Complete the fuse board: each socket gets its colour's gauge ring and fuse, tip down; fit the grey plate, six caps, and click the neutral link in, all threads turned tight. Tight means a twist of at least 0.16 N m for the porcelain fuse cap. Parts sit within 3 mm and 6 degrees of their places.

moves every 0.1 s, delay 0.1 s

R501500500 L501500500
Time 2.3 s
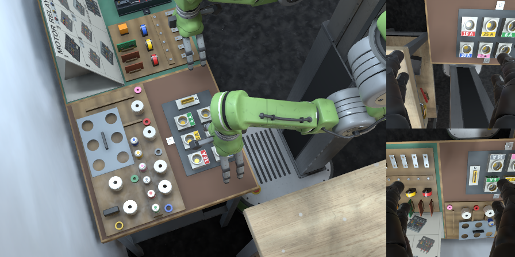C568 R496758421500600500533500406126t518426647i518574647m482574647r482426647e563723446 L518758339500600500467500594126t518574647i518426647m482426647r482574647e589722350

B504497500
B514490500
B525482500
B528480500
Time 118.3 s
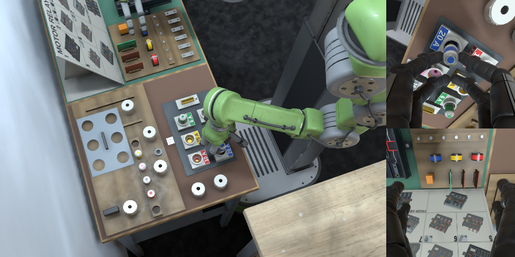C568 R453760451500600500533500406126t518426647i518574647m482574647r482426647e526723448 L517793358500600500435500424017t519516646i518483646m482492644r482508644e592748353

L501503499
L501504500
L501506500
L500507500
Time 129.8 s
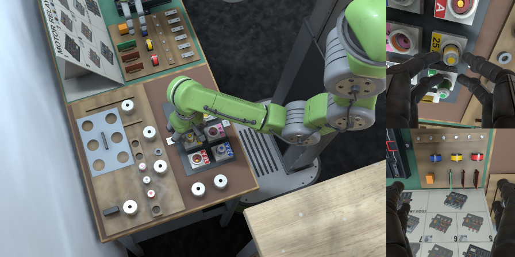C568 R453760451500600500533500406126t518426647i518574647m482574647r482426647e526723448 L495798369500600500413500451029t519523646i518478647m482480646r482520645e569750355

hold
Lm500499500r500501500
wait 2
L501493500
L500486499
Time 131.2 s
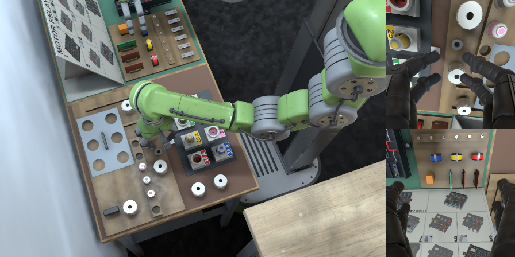C568 R453760451500600500533500406126t518426647i518574647m482574647r482426647e526723448 L471791360501600500409501459030t519523646i518477647m482477646r482523646e547744356

L500507499
L502502500
hold
hold
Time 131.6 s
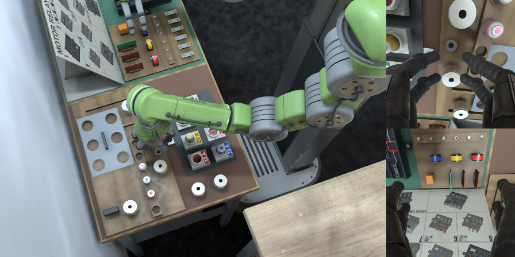C568 R453760451499600500533500406126t518426647i518574647m482574647r482426647e526723448 L471793360500600500409500459030t519523646i518477647m482477646r482523646e547745356

L500507499500501500500
L501514499
L501520499
L501523500
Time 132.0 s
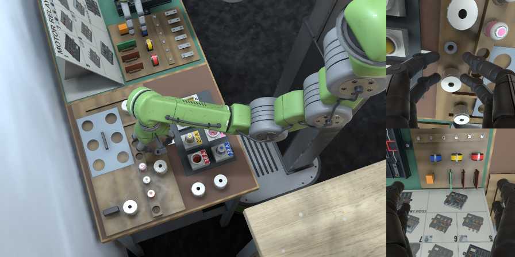C568 R453760451500600500533500406126t518426647i518574647m482574647r482426647e526723448 L471798360500600500409500460030t519523646i518477647m482477646r482523646e547746356

L502521500
L502516500
L501511499
L501507499
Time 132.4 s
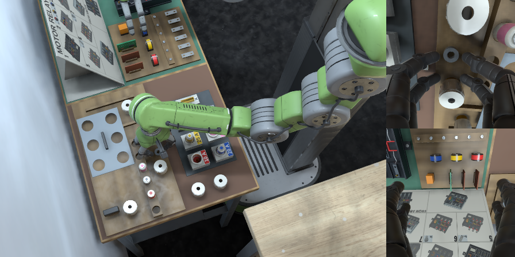C568 R453760451500600500533500406126t518426647i518574647m482574647r482426647e526723448 L471806360500600500409500459030t519523646i518477647m482477646r482523646e548748356

hold
hold
Lt500497500i500503500m500502500r500498500
L501501500t500495500i500505500m500505500r500496500
hold
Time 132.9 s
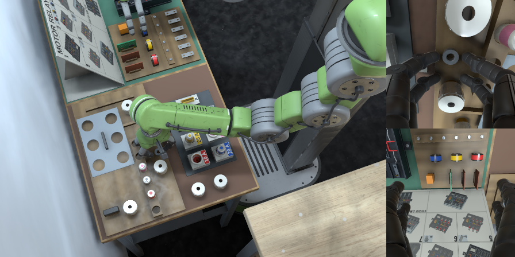C568 R453760451500600500533500406126t518426647i518574647m482574647r482426647e526723448 L471806360500600500409500459028t519522646i518477647m482478646r482522646e548748355

Lt500495500i500505500m500505500r500496500
Lt500495500i500505500m500505500r500496500
Li500505500r500496500
Lt500499500i500501500m500501500r500499500
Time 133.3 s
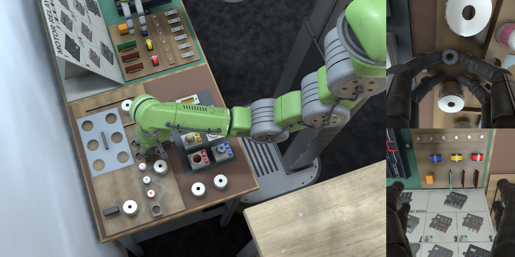C568 R453760451500600500533500406126t518426647i518574647m482574647r482426647e526723448 L471806360500600500409500459020t519517647i518480647m482484646r482517646e548748355

Lt500496498i500507497m500504498r500496498
Lt500494497i500510496m500507497r500494497
Li500510497
Lt500494498r500495499
